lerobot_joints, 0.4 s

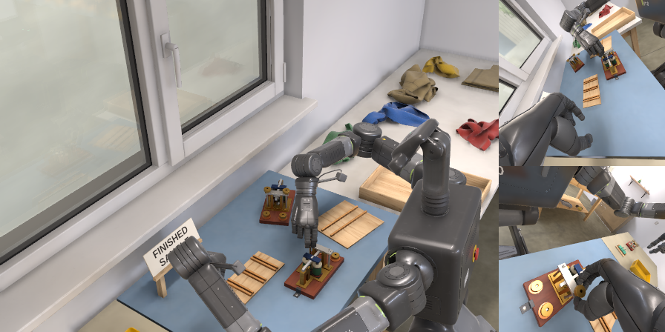R joints 98 30 -81 108 116 -69 -38, 364 8 99, 0 -1 -100, -41 91 -1, 18, tips 14 31 123, 23 66 125, 6 63 124, -10 40 63, -21 39 58. L joints 79 65 -36 85 111 -104 -48, 449 378 193, 0 -1 -100, -26 97 -1, 17, tips 15 -24 124, 15 -69 126, 7 -43 74, -10 -40 66, -21 -40 59. Torso joints 217. Base. Camera -118 1156 1167, 43 -72 -54, -87 -49 -4
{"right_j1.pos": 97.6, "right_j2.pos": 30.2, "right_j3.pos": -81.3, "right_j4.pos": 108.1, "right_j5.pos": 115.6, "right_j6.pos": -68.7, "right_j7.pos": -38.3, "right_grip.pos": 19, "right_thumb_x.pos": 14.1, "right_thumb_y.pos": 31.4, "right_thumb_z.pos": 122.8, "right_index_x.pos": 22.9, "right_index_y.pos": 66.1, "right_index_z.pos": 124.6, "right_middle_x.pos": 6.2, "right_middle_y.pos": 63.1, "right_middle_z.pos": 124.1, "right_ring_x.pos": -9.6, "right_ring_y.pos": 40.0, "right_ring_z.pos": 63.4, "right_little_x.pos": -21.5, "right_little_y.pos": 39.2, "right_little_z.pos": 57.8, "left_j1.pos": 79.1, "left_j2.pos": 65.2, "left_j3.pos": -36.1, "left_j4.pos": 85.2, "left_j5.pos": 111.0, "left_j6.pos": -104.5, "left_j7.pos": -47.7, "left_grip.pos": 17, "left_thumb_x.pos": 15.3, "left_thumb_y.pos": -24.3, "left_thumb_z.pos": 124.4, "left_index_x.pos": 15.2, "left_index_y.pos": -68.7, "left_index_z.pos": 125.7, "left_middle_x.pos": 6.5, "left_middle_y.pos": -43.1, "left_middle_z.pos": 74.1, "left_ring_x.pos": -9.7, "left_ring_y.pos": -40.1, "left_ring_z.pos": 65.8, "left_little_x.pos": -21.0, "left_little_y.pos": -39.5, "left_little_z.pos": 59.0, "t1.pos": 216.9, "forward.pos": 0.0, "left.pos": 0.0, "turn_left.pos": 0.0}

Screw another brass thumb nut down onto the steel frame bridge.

{"right_j1.pos": 107.9, "right_j2.pos": 35.6, "right_j3.pos": -91.2, "right_j4.pos": 124.8, "right_j5.pos": 87.4, "right_j6.pos": -54.6, "right_j7.pos": 22.3, "right_grip.pos": 2, "right_thumb_x.pos": 18.2, "right_thumb_y.pos": 56.9, "right_thumb_z.pos": 112.7, "right_index_x.pos": 22.3, "right_index_y.pos": 54.4, "right_index_z.pos": 121.8, "right_middle_x.pos": 5.4, "right_middle_y.pos": 49.1, "right_middle_z.pos": 118.0, "right_ring_x.pos": -9.5, "right_ring_y.pos": 39.9, "right_ring_z.pos": 58.6, "right_little_x.pos": -20.3, "right_little_y.pos": 40.2, "right_little_z.pos": 54.4, "left_j1.pos": 78.8, "left_j2.pos": 65.2, "left_j3.pos": -36.1, "left_j4.pos": 84.9, "left_j5.pos": 111.0, "left_j6.pos": -104.4, "left_j7.pos": -48.1, "left_grip.pos": 18, "left_thumb_x.pos": 15.4, "left_thumb_y.pos": -24.1, "left_thumb_z.pos": 124.4, "left_index_x.pos": 15.2, "left_index_y.pos": -68.4, "left_index_z.pos": 125.6, "left_middle_x.pos": 6.5, "left_middle_y.pos": -43.3, "left_middle_z.pos": 73.5, "left_ring_x.pos": -9.8, "left_ring_y.pos": -40.3, "left_ring_z.pos": 65.4, "left_little_x.pos": -20.7, "left_little_y.pos": -39.5, "left_little_z.pos": 59.1, "t1.pos": 217.4, "forward.pos": 0.0, "left.pos": 0.1, "turn_left.pos": 0.0}
